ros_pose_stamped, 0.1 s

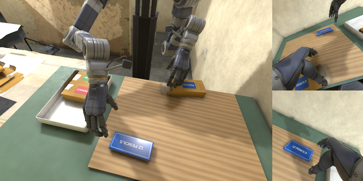R 648 -1 132, 1 26 -97, 100 -6 0, 92, tips 14 -7 124, 21 100 126, 4 100 126, -13 100 122, -28 100 104. L 350 193 123, -2 -29 -96, -99 -11 5, 96, tips 15 12 123, 21 -106 124, 4 -106 125, -13 -107 121, -28 -105 102. Base. Camera 868 125 547, -67 -12 -74, -20 98 3
right_pose: {position: {x: 0.6483, y: -0.0012, z: 0.1320}, orientation: {x: -0.722, y: -0.679, z: -0.094, w: 0.091}}
right_gripper: {position: 0.0920}
right_thumb: {thumb_x: 0.0145, thumb_y: -0.0069, thumb_z: 0.1242}
right_index: {index_x: 0.0214, index_y: 0.1004, index_z: 0.1257}
right_middle: {middle_x: 0.0037, middle_y: 0.0998, middle_z: 0.1255}
right_ring: {ring_x: -0.0125, ring_y: 0.1004, ring_z: 0.1218}
right_little: {little_x: -0.0279, little_y: 0.1005, little_z: 0.1044}
left_pose: {position: {x: 0.3499, y: 0.1932, z: 0.1230}, orientation: {x: 0.740, y: -0.657, z: 0.089, w: 0.115}}
left_gripper: {position: 0.0960}
left_thumb: {thumb_x: 0.0150, thumb_y: 0.0121, thumb_z: 0.1231}
left_index: {index_x: 0.0209, index_y: -0.1056, index_z: 0.1242}
left_middle: {middle_x: 0.0040, middle_y: -0.1063, middle_z: 0.1252}
left_ring: {ring_x: -0.0128, ring_y: -0.1070, ring_z: 0.1213}
left_little: {little_x: -0.0282, little_y: -0.1046, little_z: 0.1021}
base: {forward: 0.0000, left: 0.0000, turn_left: 0.000}

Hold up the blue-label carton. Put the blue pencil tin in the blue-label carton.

right_pose: {position: {x: 0.6709, y: 0.0344, z: 0.1172}, orientation: {x: -0.725, y: -0.676, z: -0.097, w: 0.089}}
right_gripper: {position: 0.0917}
right_middle: {middle_x: 0.0038, middle_y: 0.0991, middle_z: 0.1255}
right_ring: {ring_x: -0.0125, ring_y: 0.1006, ring_z: 0.1218}
right_little: {little_x: -0.0277, little_y: 0.1004, little_z: 0.1042}
left_pose: {position: {x: 0.3361, y: 0.2444, z: 0.1234}, orientation: {x: 0.745, y: -0.652, z: 0.094, w: 0.107}}
left_thumb: {thumb_x: 0.0149, thumb_y: 0.0125, thumb_z: 0.1229}
left_index: {index_x: 0.0209, index_y: -0.1052, index_z: 0.1243}
left_middle: {middle_x: 0.0041, middle_y: -0.1067, middle_z: 0.1253}
left_ring: {ring_x: -0.0128, ring_y: -0.1071, ring_z: 0.1214}
left_little: {little_x: -0.0281, little_y: -0.1043, little_z: 0.1023}
base: {forward: 0.0000, left: 0.0002, turn_left: 0.000}
